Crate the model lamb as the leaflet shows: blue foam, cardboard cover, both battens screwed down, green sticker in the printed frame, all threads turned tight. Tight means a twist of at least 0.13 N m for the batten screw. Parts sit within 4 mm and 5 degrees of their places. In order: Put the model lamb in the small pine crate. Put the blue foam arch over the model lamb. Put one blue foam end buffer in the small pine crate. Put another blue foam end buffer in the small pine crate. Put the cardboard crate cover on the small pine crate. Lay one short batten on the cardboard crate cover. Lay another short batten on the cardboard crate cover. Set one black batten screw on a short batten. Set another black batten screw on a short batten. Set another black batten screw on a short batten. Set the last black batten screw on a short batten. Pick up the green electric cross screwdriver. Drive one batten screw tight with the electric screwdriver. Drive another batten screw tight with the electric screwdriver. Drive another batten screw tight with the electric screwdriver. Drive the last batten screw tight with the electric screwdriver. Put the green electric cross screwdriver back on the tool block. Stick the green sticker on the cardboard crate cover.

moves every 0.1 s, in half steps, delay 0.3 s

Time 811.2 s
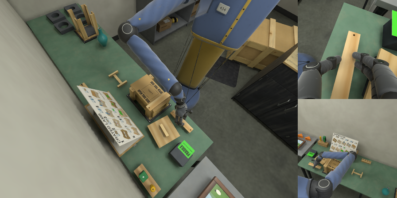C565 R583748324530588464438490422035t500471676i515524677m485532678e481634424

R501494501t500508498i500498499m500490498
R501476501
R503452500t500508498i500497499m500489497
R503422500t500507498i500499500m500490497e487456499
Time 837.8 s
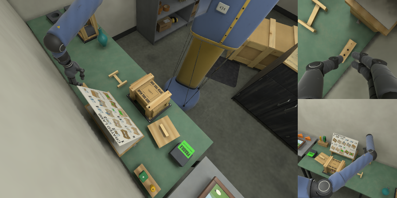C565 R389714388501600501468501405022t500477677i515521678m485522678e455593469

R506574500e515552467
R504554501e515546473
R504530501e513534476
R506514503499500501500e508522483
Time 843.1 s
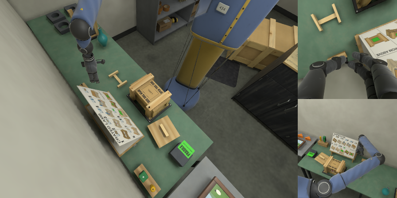C565 R423696384490599492530495405009t500485676i515522678m485511677e453581493

R609494489504444507500
R609494489506444506500e501492482
R609494486504446504500e501488482
R607494488504446504500e503488475
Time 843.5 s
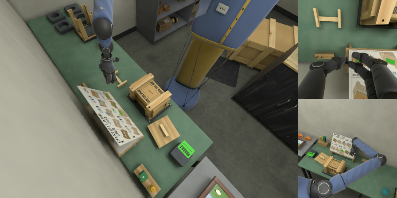C565 R443695382485598486562498422009t500485676i515522678m485511677e453579497

R609494489506444506500
R607494488506444506500
R607494488506446506500
R609494486504446504500e507488453
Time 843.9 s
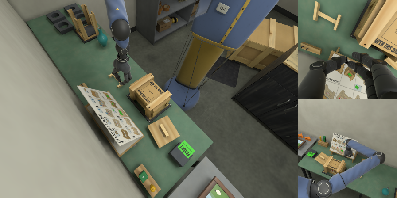C565 R466695379487598483588504453009t500485676i515522678m485511677e453576493

R607494488504446504500e508484452
R607492488509446503500e511486441
R609494486511444500500e515488431
R607494485514444497500e519486423
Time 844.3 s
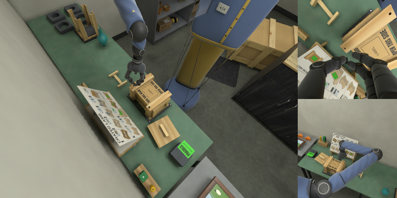C565 R492694376489598482599511497009t500485676i515522678m485511677e454574483

R606494486516444496500e523484419
R607494485517444494500e529486411
R609494486517446494500e535488405
R609494486517446494500e536490406
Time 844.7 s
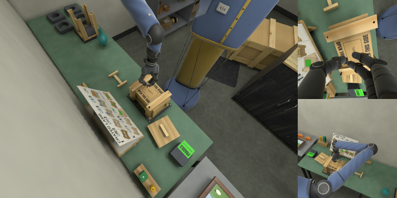C565 R514693373495599487592510538009t500485676i515522678m485511677e458569467

R606496486514446494500e540490411
R596514488508450497500e539500418
R581532489504458499500
R549542495501474499500
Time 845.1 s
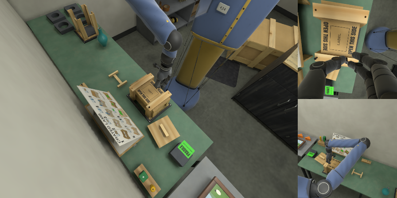C565 R534693371501600497572502569009t500485676i515522678m485511677e466565446

R521540498
R506524503499498499500
hold
hold
